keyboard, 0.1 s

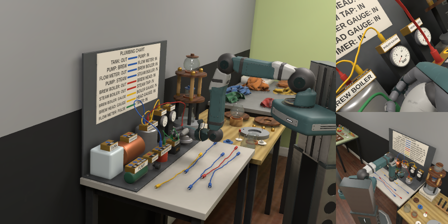R 52 676 1956, -95 24 -19, -19 1 98, 0, tips 19 38 105, 19 53 108, 6 45 63. Base. Camera 777, 2 27 96, 100 -6 0

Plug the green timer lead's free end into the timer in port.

-
